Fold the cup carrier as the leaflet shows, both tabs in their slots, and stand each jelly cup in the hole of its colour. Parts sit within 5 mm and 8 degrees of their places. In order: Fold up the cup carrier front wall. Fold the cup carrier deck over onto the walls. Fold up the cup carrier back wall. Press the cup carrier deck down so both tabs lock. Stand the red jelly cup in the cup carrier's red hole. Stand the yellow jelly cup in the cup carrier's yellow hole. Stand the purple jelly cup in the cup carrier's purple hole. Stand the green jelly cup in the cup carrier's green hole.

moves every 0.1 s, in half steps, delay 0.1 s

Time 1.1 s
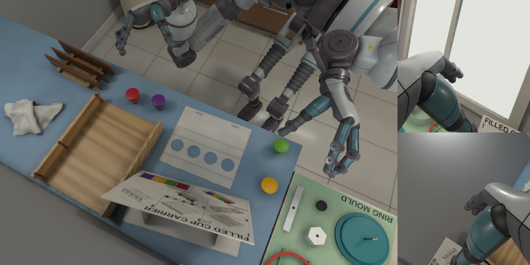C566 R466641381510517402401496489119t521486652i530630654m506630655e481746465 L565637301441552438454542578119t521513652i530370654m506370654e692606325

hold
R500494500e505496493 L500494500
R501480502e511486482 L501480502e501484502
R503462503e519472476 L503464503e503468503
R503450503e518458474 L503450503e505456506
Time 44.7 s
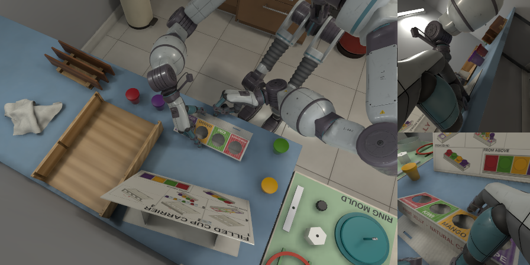C566 R504733357560580503487514402085t522486652i521630653m509554593e482725489 L522736375439570464578561485000t530445600i526440654m508446593e621652303

R501502507500500500500
R502500509494502502500
R505498509490502503500
R508498512488504505500i500498501m501500500
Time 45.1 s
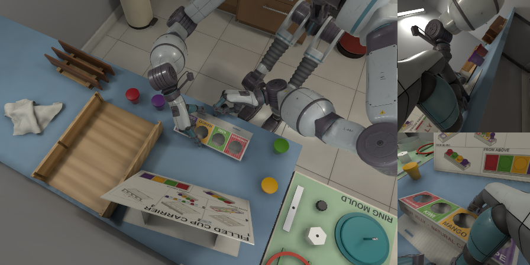C566 R504732358559580502486513402086t522486652i521631652m508554593e482725490 L522736375439570464578561485000t530445600i526440654m508446593e621652303

R509498513488506505500i501496501
R510500515487506506500i501495502
R513500518484506506500i501493503 Li505524489
R514502520484506506500i501490504
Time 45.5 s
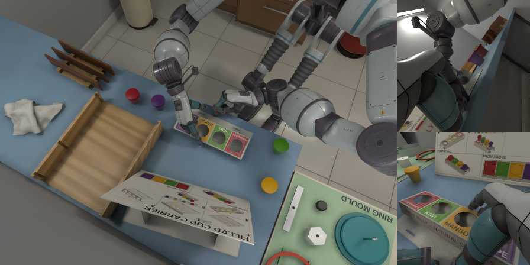C566 R506731360555583491482502402088t522486652i522636650m509554593e485728499 L522736375439570464578561485000t530445600i526440654m508446593e621652303

R514504520487506506500i501488504m500500499
R512508516490502503500i500487505
R508508512493502504500i500486505
R504506507t499500500i500486505
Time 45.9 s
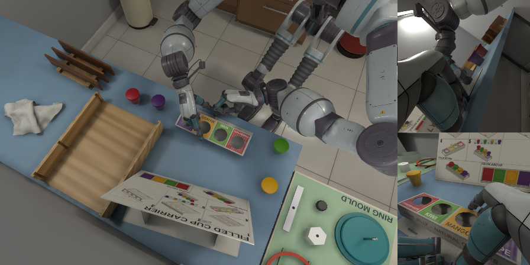C566 R508731363552584481479491403088t522486652i522634651m509554592e489730507 L522736375439571464578560485000t530446600i526441653m508446593e621652303

R503506503498500501500i500485505m499500501 Li504523489
Ri500486504
hold
hold
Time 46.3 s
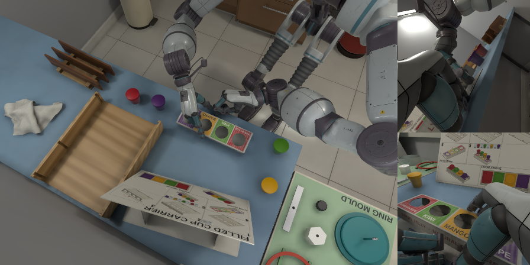C566 R509731364550584479478488403085t521486652i522629653m508554593e489730508 L522736375439570464578560485000t530446600i526441653m508446593e621651303

hold
Ri499492502m501500500
Ri499493502
Ri499494502 Li504522490
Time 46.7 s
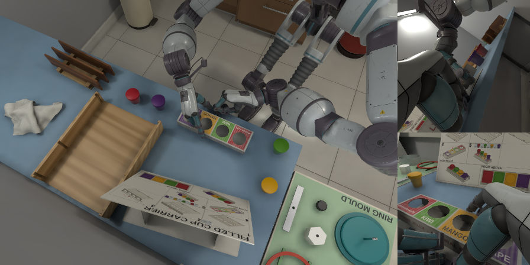C566 R509731364551584479478489403084t521486652i522626654m508554593e489730508 L522736375439570464578560485000t530446600i526441653m508446593e621652303

hold
Ri500495501
hold
Ri499497500
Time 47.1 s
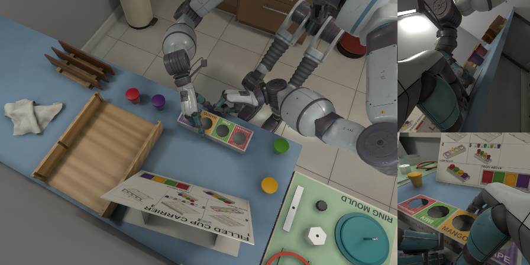C566 R509731364551584479478489403083t521486652i522625654m509554593e489730508 L522736375439571464579560485000t530446600i526441653m508446593e621652303

Ri499500500
Ri499502499
R499508498i499503499 Li504521490
Ri500503499
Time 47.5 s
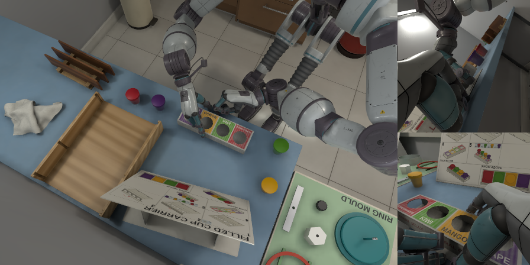C566 R509731364551584479478489403083t521486652i521625654m509554593e489730508 L522736375439571464579560485000t530446600i526441654m508446593e621651303

Ri500503499 Li504522490
Ri500502499m499500500
Ri500502499
Ri500502499
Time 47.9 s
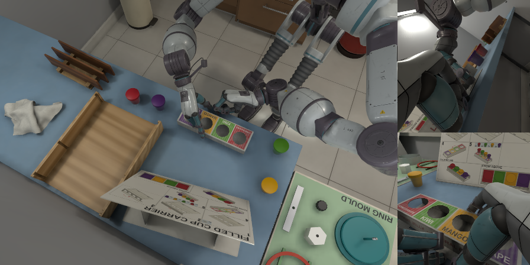C566 R509731364551584479478489403084t521486652i521627653m508554593e489730508 L522736375439571464579560485000t530446600i526441653m508446593e621652303

Ri500503499 Li504521490
hold
Ri500503499
Rm501500500
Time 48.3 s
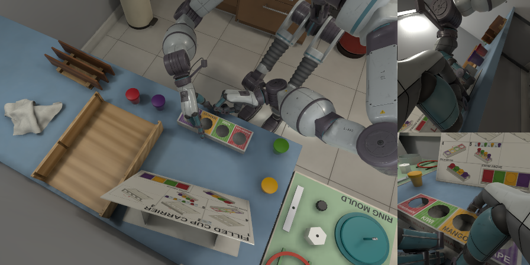C566 R509731364551584480478490403085t521486652i521630653m508554593e489730508 L522736375439570464578560485000t530446600i526440654m508446593e621652303

hold
hold
Ri501500500
hold
hold
Ri501500500 Li504522490
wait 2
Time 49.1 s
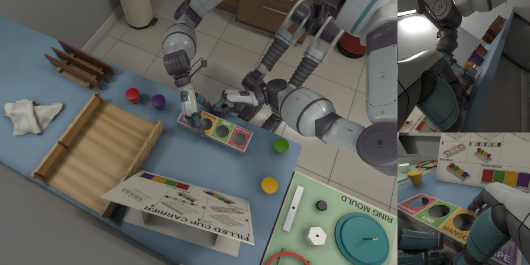C566 R509731364551584480478490403085t521486652i522630653m509554593e489730508 L522736375439570464578560485000t530446600i526440654m508446593e621652303

Ri500499500m499500501
hold
hold
Rm500500499
Ri500502499
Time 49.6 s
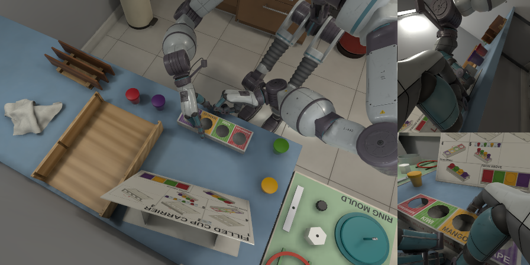C566 R509731364551584479478489403084t521486652i522628653m508554594e489730508 L522736375439571464579560485000t530446600i526441654m508446593e621651303

Li504521490
hold
hold
Ri500503499
hold
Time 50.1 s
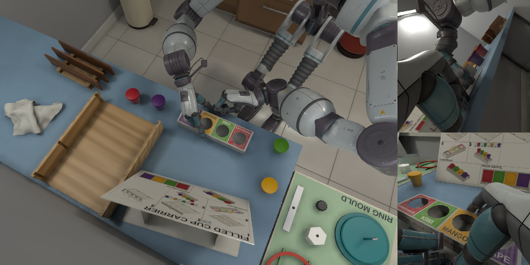C566 R509731364551584479478489403084t521486652i522628653m508554592e489730508 L522736375439570464578560485000t530446600i526440654m508446593e621652303

Rm500500501
Ri499502499
Rm501500501
hold
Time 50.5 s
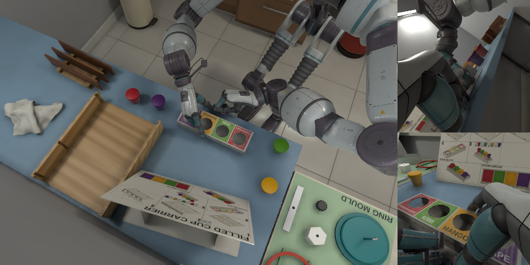C566 R509731364551584480478490403085t521486652i521630652m509554593e489730508 L522736375439570464578560485000t530446600i526440654m508446593e621652303

Ri500501499
Li504522490
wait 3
Ri501501499m499500500
Ri501502499
hold
Ri500503498
hold
Ri500504498
hold
Ri500505497m501500499
hold
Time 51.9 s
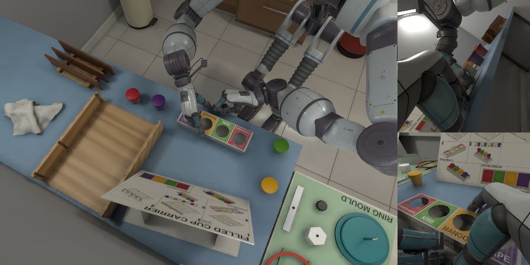C566 R509731364551584480478490403085t521486652i522630652m508554593e489730508 L522736375439571464579560485000t530446600i526440654m508446593e621651303

Ri500505497
hold
Ri500505497
Li504521490
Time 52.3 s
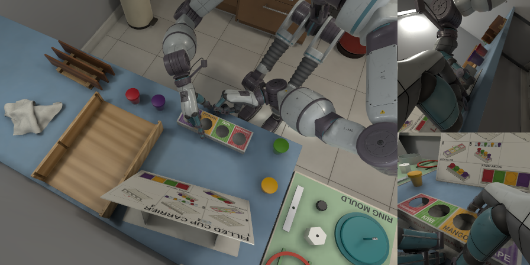C566 R509731364551584480478490403086t521486652i522631652m509554592e489730508 L522736375439571464579560485000t530446600i526441654m508446593e621651303

Rm499500501
Li504520490
hold
hold
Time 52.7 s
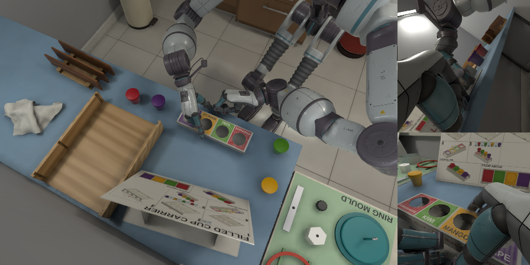C566 R509731364551584480478490403086t521486652i521632652m508554593e489730508 L522736375439570464578560485000t530445600i526440654m508446593e621652303

Li505522489
hold
hold
hold
Li505523489
Rm501500501
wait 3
Li505524489
hold
Rm499500500 Li505523489
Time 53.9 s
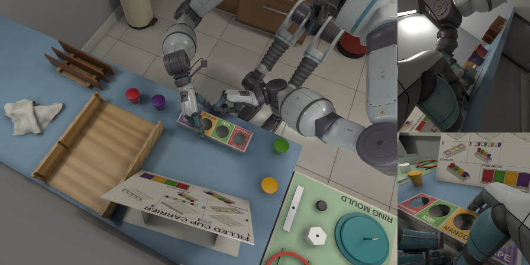C566 R509731364551584480478490403086t521486652i521632652m509554593e489730508 L522736375439570464578560485000t530446600i526440654m508446593e621652303

Li504522490
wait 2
Ri501504498
Li504521490
hold
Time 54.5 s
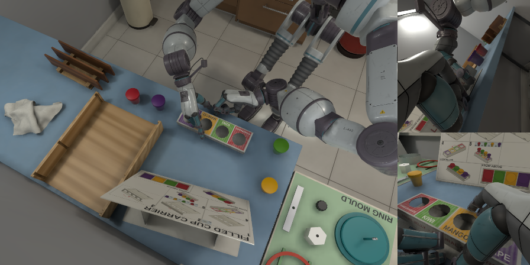C566 R509731364551584480478490403086t521486652i522632652m508554593e489730508 L522736375439571464579560485000t530446600i526440654m508446593e621651303

Rm500501500
hold
Ri500503498
Ri500503498
Ri500503498m501500500
Ri500503498
Ri500503498
Rm500499500
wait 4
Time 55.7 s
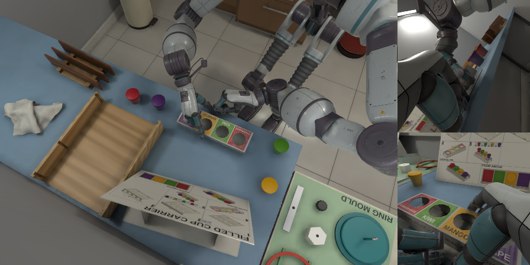C566 R509731364551584480478490403086t521486652i522632652m508554593e489730508 L522736375439570464578560485000t530446600i526440654m508446593e621652303

Rm499500500
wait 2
Li504522490
hold
Ri499503498
hold
Rm501500500
Ri500503498 Li504521490
Ri500503498
Rm500500501
hold
Ri501503498
Ri501503498
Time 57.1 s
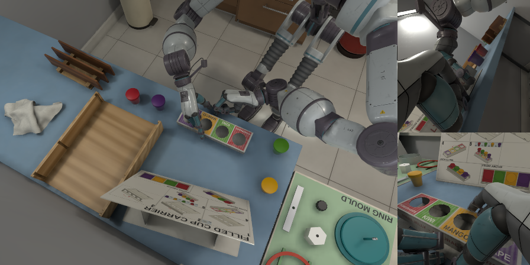C566 R509731364551584480478490403086t521486652i521632652m509554593e489730508 L522736375439570464578560485000t530446600i526440654m508446593e621652303

hold
Ri500503498
Ri500502498
hold
Rm499501500
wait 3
Ri500503498
Ri500503498m501500500
Ri500503498m501499500
Ri500503498
Ri500503498
Ri500503498
Ri500503498
Ri500503498
Ri500503498
Ri500503498
Ri500503498m499500500
Ri500503498
Ri500503498 Li504522490
Ri500503498
Ri500503498
Rm501501500
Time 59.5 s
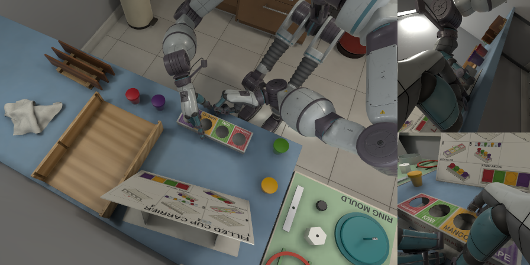C566 R509731364551584480478490403086t521486652i522632652m508554593e489730508 L522736375439571464578560485000t530446600i526441653m508446593e621652303

Li504521490
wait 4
Rm500499500
hold
hold
Rm499500500
hold
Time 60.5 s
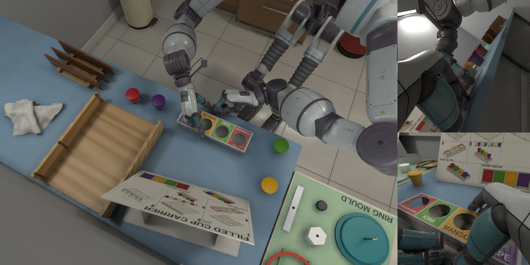C566 R509731364551584480478490403086t521486652i522632652m509554593e489730508 L522736375439570464578560485000t530446600i526440654m508446593e621652303

hold
hold
hold
hold
Rm501500501
hold
hold
hold
hold
Rm500501500
hold
hold
Rm499500500
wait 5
Rm501500501
hold
hold
hold
Rm500499500 Li504522490
hold
hold
Rm499500500
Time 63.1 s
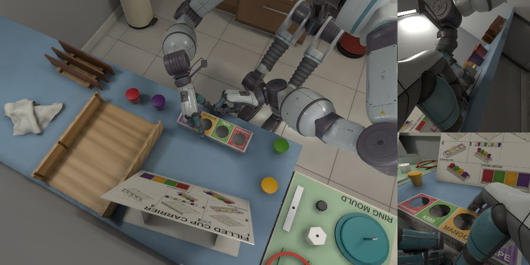C566 R509731364551584480478490403086t521486652i522632652m509554593e489730508 L522736375439571464579560485000t530446600i526441653m508446593e621652303

Li504521490
hold
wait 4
R501504504m501501500
R505506512
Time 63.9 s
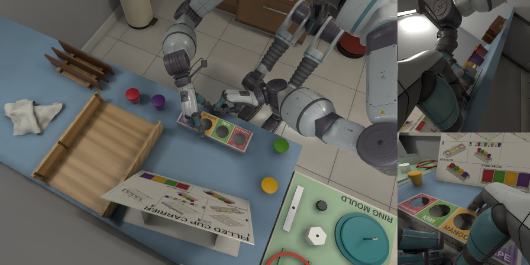C566 R509731364551584480478490403086t521486652i522632652m508554593e489730508 L522736375439570464578560485000t530446600i526440654m508446593e621652303

hold
hold
Ri500501499
Ri500501499
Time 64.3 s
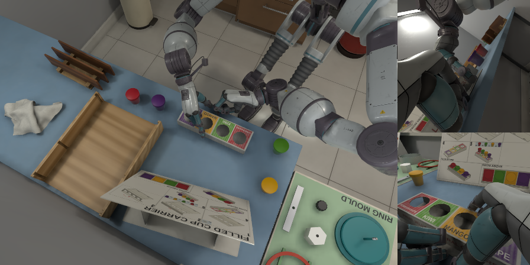C566 R509732366551584479478489403087t521486652i522633651m509555593e490730510 L522736375439570464578560485000t530446600i526440654m508446593e621652303

Ri500501499
Ri500501499m499499500
Ri500500499
hold
hold
Ri499500499
hold
Ri499500499
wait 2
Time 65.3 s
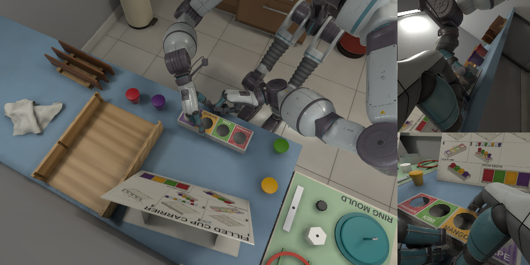C566 R510732366551584479478489403086t521486652i522632652m508554593e490730510 L522736375439570464578560485000t530446600i526440654m508446593e621652303

Ri499500499
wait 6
Ri500500499
hold
hold
